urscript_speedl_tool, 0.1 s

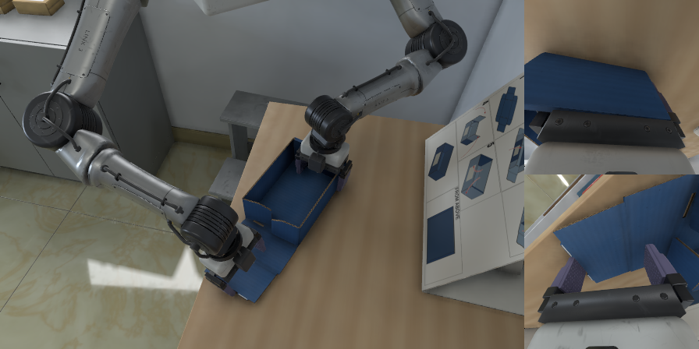R -66 707 365, 22 97 8, 57 -19 80, 94. L 115 709 600, 0 100 1, 85 0 -53, 94. Camera 733, -3 76 65, 100 4 0

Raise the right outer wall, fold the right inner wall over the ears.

speedl(in_tool([-0.004, -0.003, -0.048, -0.64, -0.02, 0.09]), a=5) # right
rq_move(0) # right
speedl(in_tool([0.000, 0.000, 0.000, 0.00, 0.00, 0.00]), a=5) # left
rq_move(0) # left
